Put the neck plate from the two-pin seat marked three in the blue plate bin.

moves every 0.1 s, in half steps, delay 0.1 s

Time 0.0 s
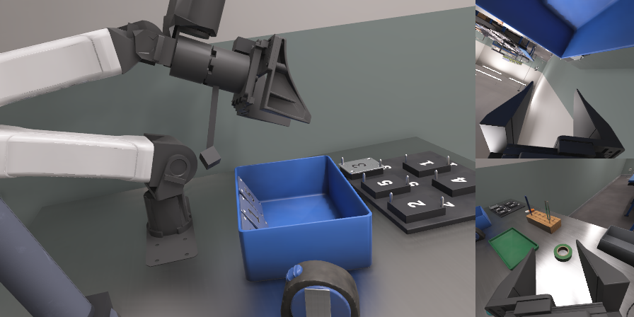C520 R559542230556532577582489444075 L520542394589543514473526593075

hold
L510500506503502505500
L526502517507504512500
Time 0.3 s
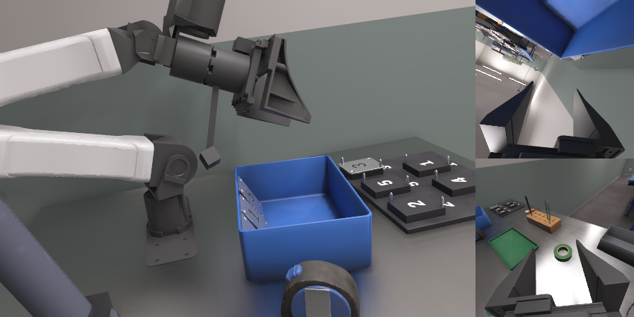C520 R559542230556532577582489444075 L520542394589543514473526593075

L552506537511508535500
L583508560518514559500
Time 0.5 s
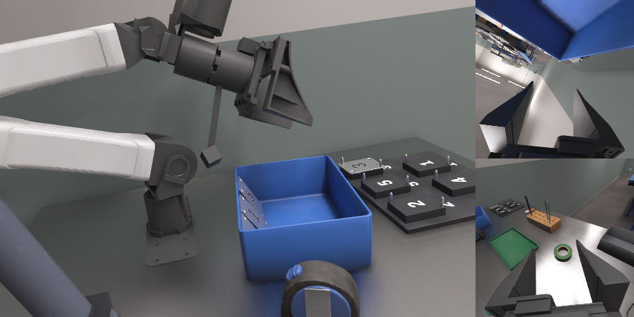C520 R559542230556532577582489444075 L522544395586550512473524593075

L609518576521520580500
L621536585520524595500
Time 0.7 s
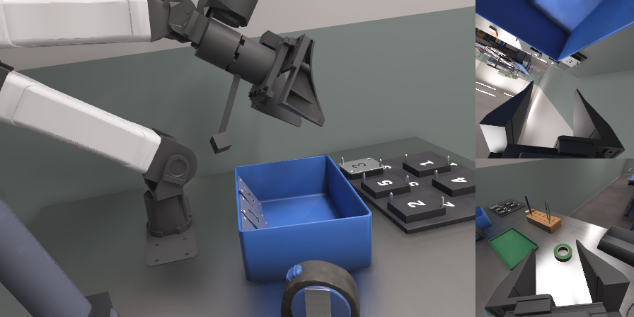C520 R559542230556532577582489444075 L530543399576564509473518595075

L598560577516522592500
L560574560511518579500
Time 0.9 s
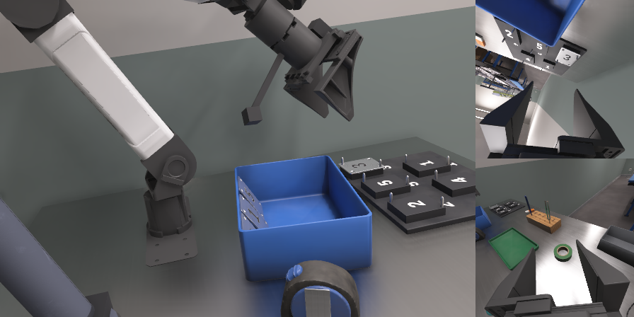C520 R559542230556532577582489444075 L543546406562578509476508597075

L515568538506514559500
L490550519
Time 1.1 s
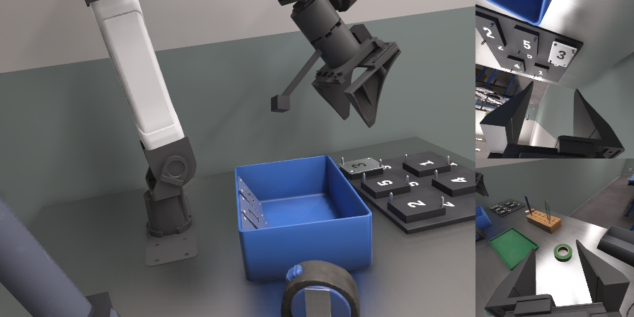C520 R559542230556532577582489444075 L547551410548587508478503598075

hold
hold
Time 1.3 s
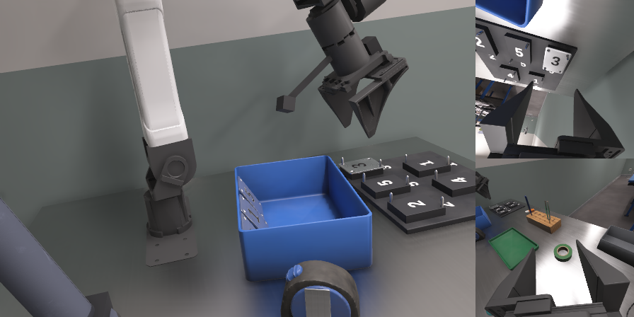C520 R559542230556532577582489444075 L546554411542590508480501598075

hold
L495502503
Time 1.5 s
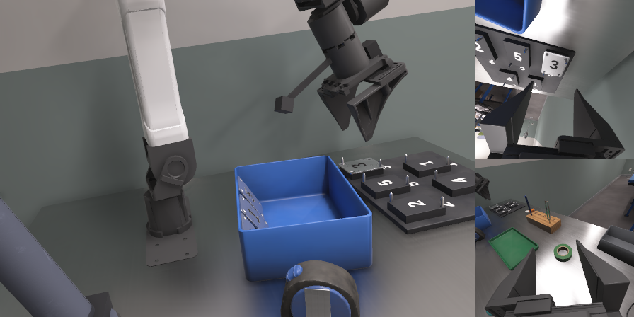C520 R559542230556532577582489444075 L545555411541591507480501598075

hold
L500510500502502503500
L504522495503504505500
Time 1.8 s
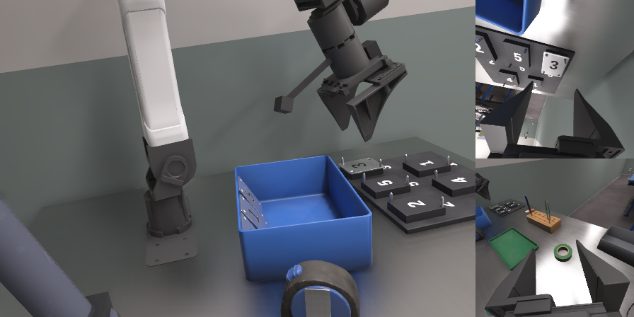C520 R559542230556532577582489444075 L545555411541591507480501598075

L506542494503506505500
L509560495503506505500
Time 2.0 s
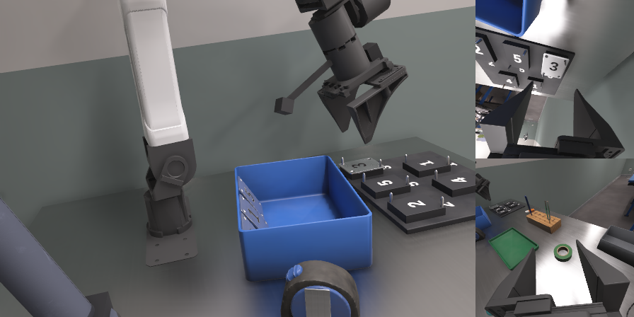C520 R559542230556532577582489444075 L545557410539592507482501598075

L511568498504506502500
L514564501
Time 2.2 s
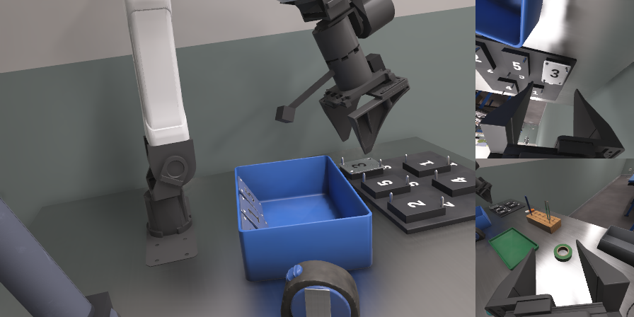C520 R559542230556532577582489444075 L545563409536593506483501598075

L516550504
L518534508506504494500
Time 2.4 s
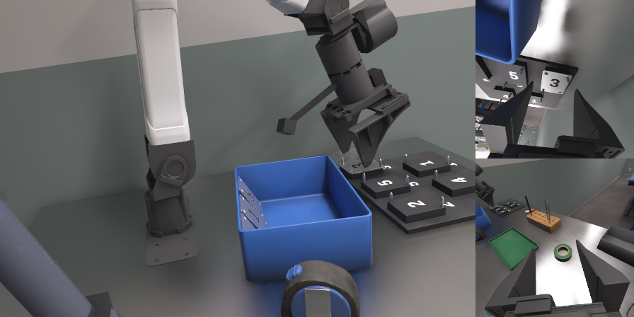C520 R559542230556532577582489444075 L545567408535593506484500599075

L517520509
hold
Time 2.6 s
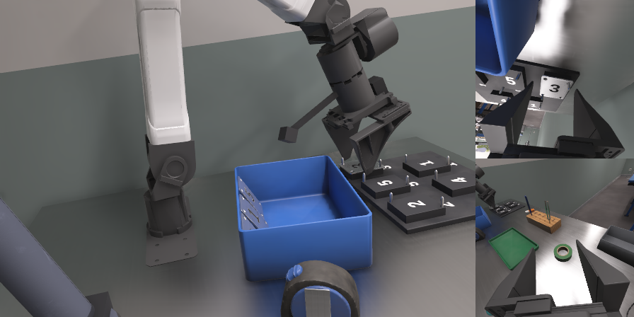C520 R559542230556532577582489444075 L546569409536593506484500599075

hold
L507502505503502498469
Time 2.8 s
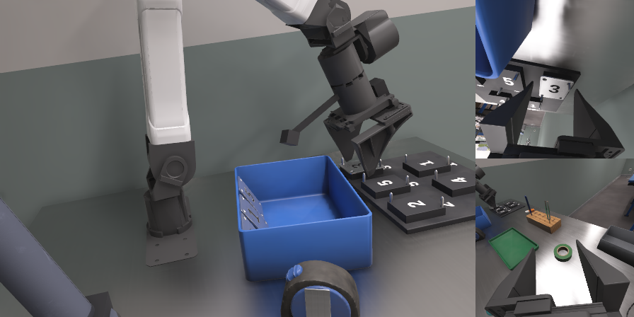C520 R559542230556532577582489444075 L546570409537593507484499599075

L505502504
hold
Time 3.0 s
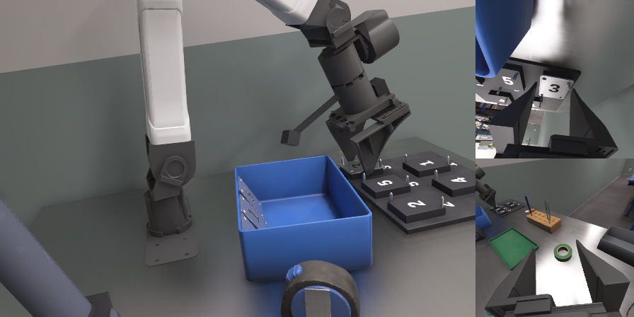C520 R559542230556532577582489444075 L547570409538592507484499599050

hold
hold
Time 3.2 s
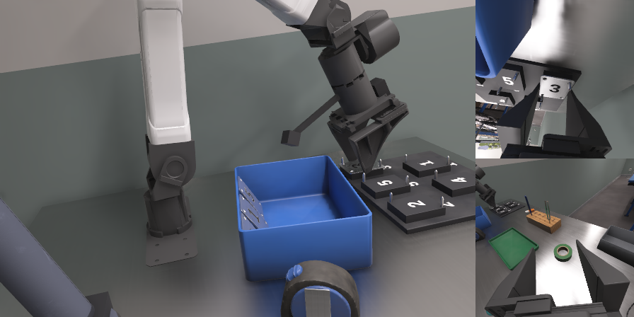C520 R559542230556532577582489444075 L547570409538592507484499599050

L502502503502500499492
hold
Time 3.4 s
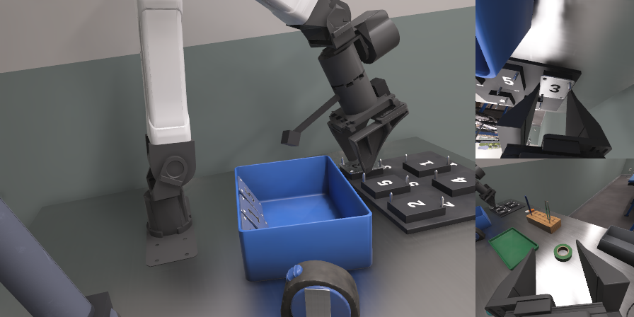C520 R559542230556532577582489444075 L546570409538592507484499599050

hold
L499494503
L498486501
L497470502
L493450500
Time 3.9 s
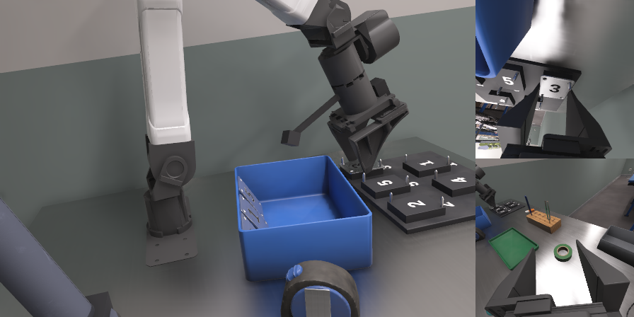C520 R559542230556532577582489444075 L547569409538592507484499599050

L482424485503504501500
L465404467504506502500
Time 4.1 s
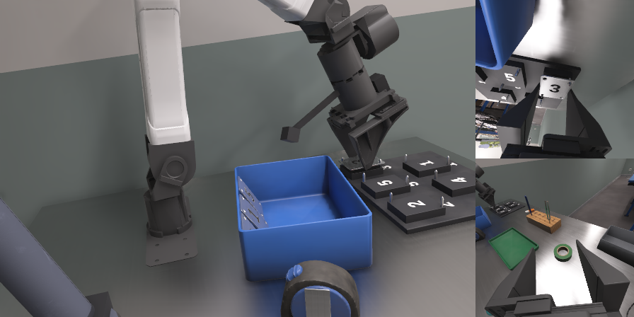C520 R559542230556532577582489444075 L547565409539592507484499599050

L434408439502510508500
L403428415500514516500
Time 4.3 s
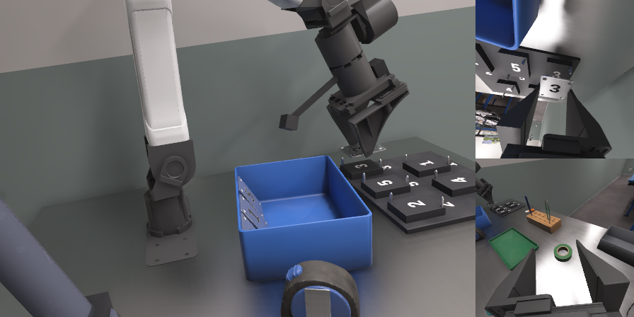C520 R559542230556532577582489444075 L546555406543590508488497599050

L375456397498516524500
L360480387496516530500
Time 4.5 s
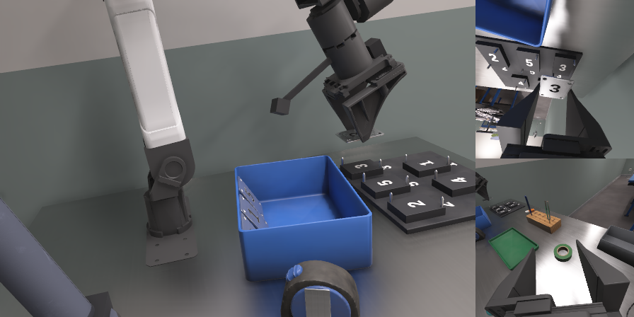C520 R559542230556532577582489444075 L542551401542590506491497600050

L355502385496512530500
L361516388497508527500
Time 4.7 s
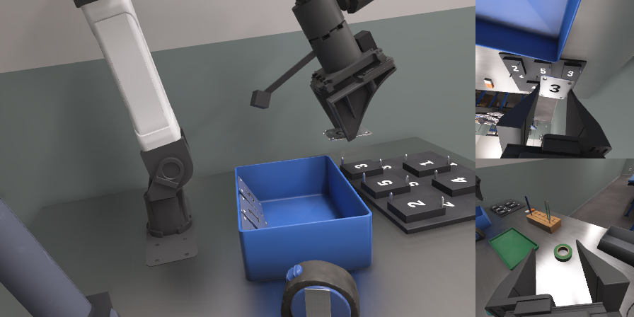C520 R559542230556532577582489444075 L533549391538592503498498600050

L376526405499504522500
L401528425498498517500
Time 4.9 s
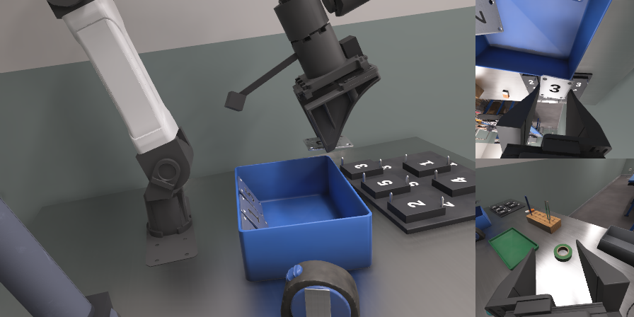C520 R559542230556532577582489444075 L521551380532595499505499600050

L432524454
L461518476501490506500
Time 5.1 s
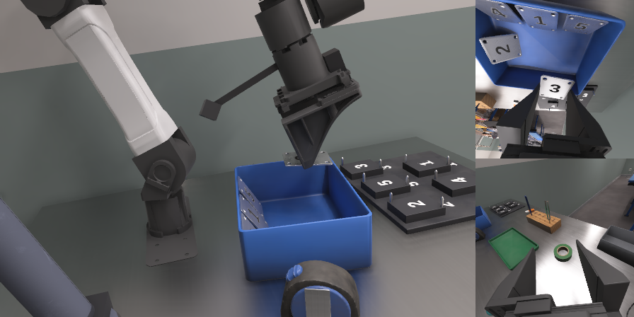C520 R559542230556532577582489444075 L514553375528596499506500600050

L481510490
L492506498
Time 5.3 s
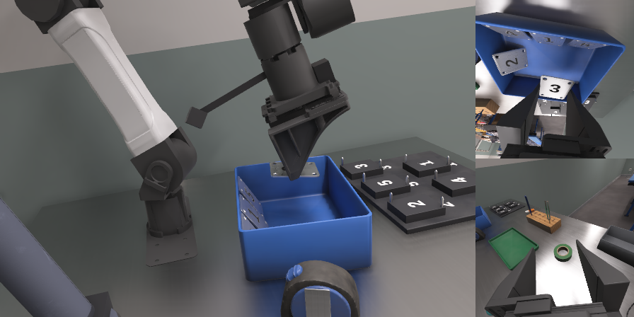C520 R559542230556532577582489444075 L513554374527596499505500600050

hold
hold
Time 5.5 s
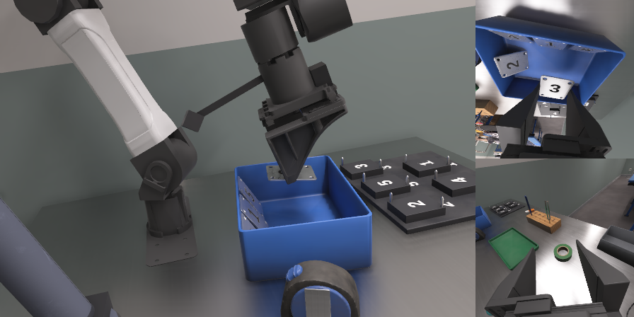C520 R559542230556532577582489444075 L512554374527596499504500600050

L505516501
L512534500502496499500
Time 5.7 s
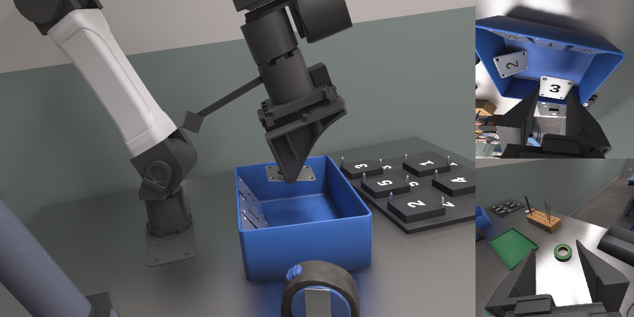C520 R559542230556532577582489444075 L512554374527596500503499600050

L518560499
L524576498501494495500
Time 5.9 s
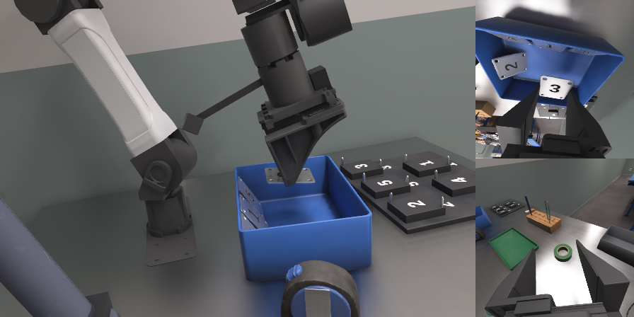C520 R559542230556532577582489444075 L511557374525597500503499600050

L526578497
L528570496
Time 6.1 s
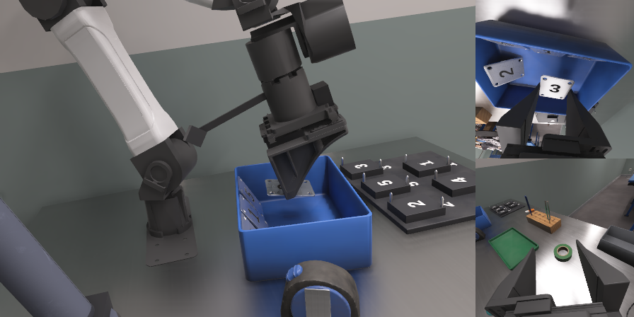C520 R559542230556532577582489444075 L511565374522597502502498600050

L529552495
L528534496
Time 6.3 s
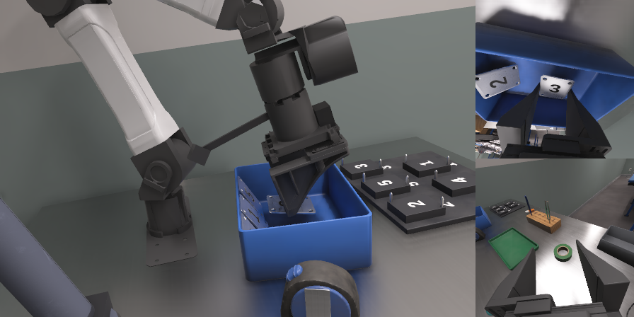C520 R559542230556532577582489444075 L511568374523597502502498600050

hold
hold
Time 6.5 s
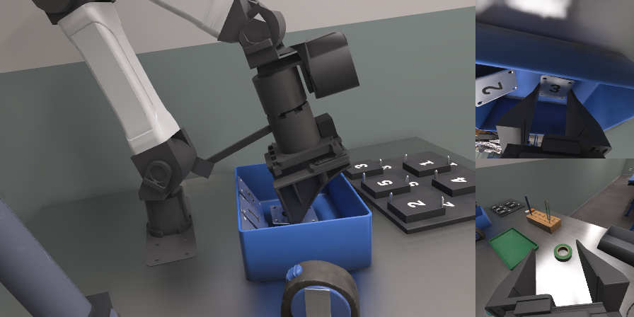C520 R559542230556532577582489444075 L513571374524597501501498600050

hold
hold
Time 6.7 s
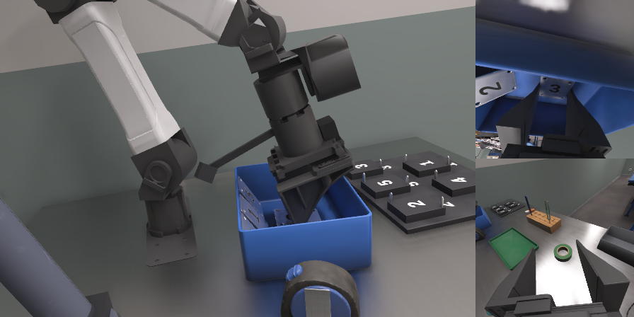C520 R559542230556532577582489444075 L514571373526596501501499600050

L505502501501498497513
hold
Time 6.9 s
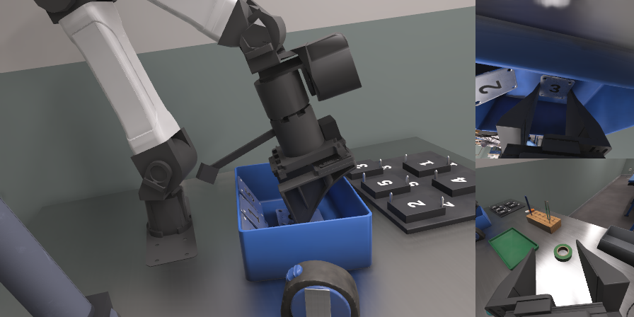C520 R559542230556532577582489444075 L514571373527596501501499600050

hold
hold
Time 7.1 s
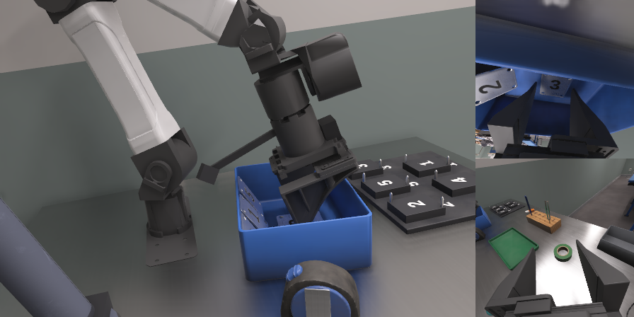C520 R559542230556532577582489444075 L514572373527596501501499600063

L503498501
L503486501
L501468502
L498436504
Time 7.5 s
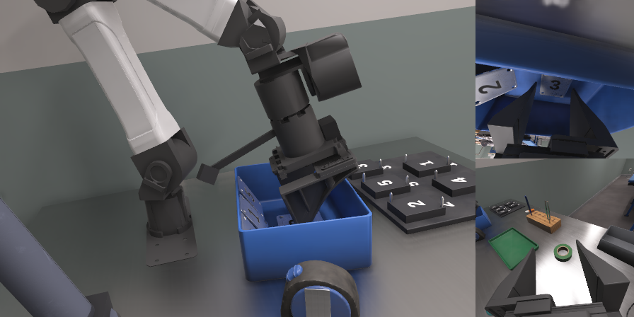C520 R559542230556532577582489444075 L515571373528596501501499600063

L491410505502498499512
L485392506502498496500
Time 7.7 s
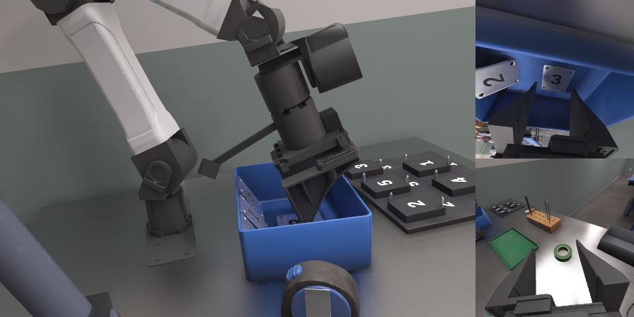C520 R559542230556532577582489444075 L516566373531595500501499600063

L476384507502498492500
L468386509503498482500
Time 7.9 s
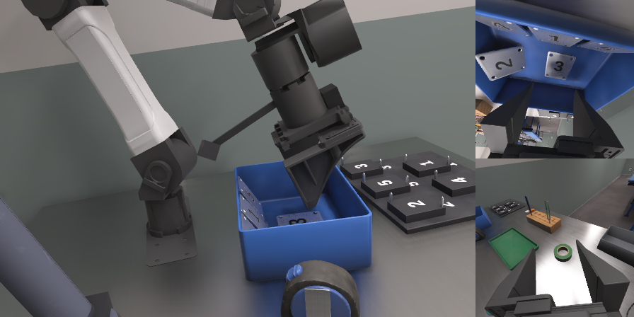C520 R559542230556532577582489444075 L518557373535594500501500600075

L464396509504498475500
L462420510504498479500
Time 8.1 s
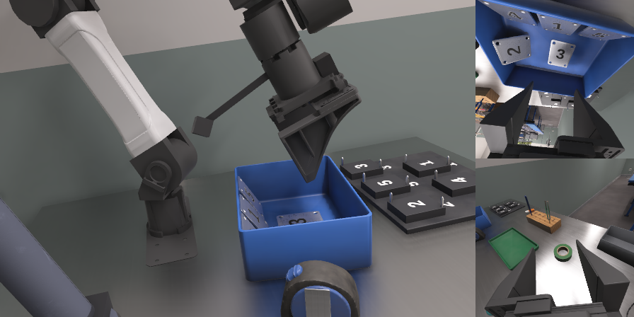C520 R559542230556532577582489444075 L517548373541591499502500600075

L468446512505496488500
L476472511
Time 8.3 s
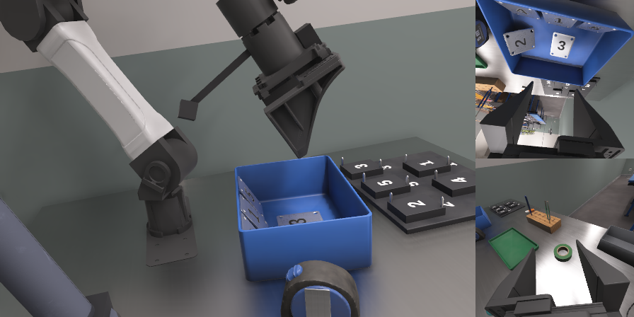C520 R559542230556532577582489444075 L514540373549587499502500600075

hold
hold
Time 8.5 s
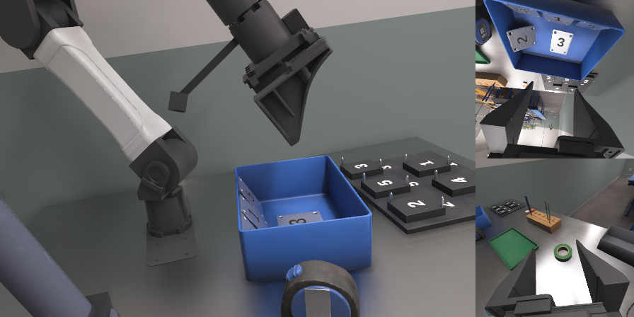C520 R559542230556532577582489444075 L513539373549587500502499600075

hold
hold
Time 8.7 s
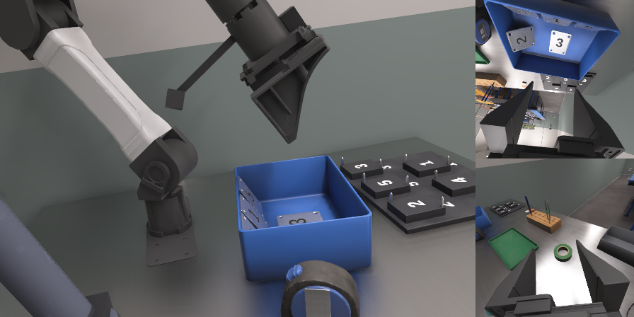C520 R559542230556532577582489444075 L513539374549587500501499600075

hold
hold
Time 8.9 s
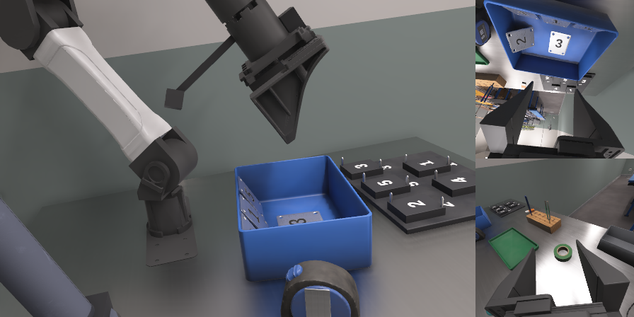C520 R559542230556532577582489444075 L513539374549587500501499600075

hold
hold
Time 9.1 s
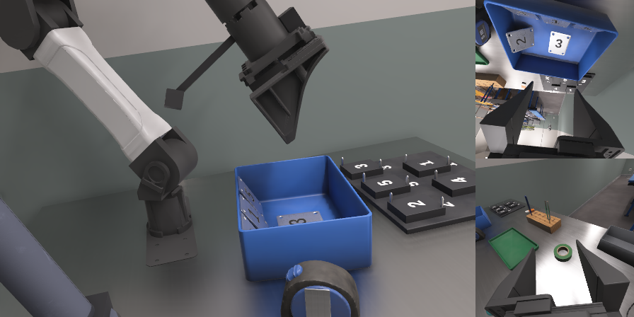C520 R559542230556532577582489444075 L513539374548587501501499600075

hold
hold
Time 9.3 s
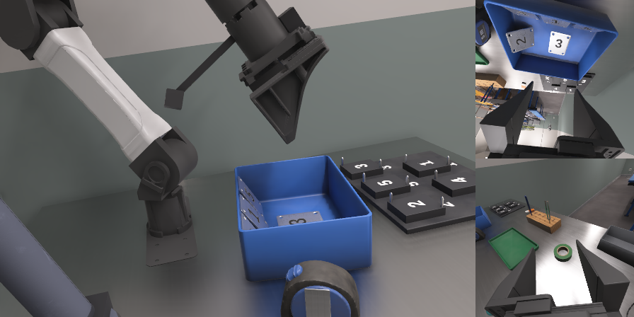C520 R559542230556532577582489444075 L513539374548587501501499600075

hold
hold
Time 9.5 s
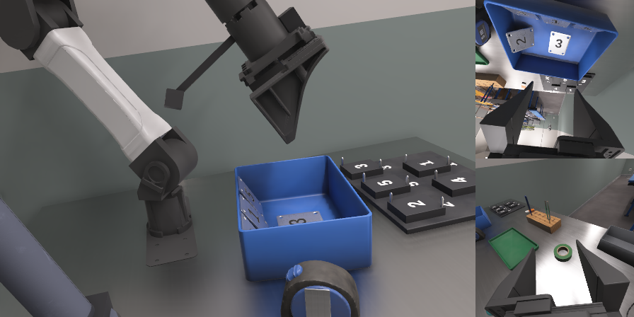C520 R559542230556532577582489444075 L513539374548587501501499600075

done
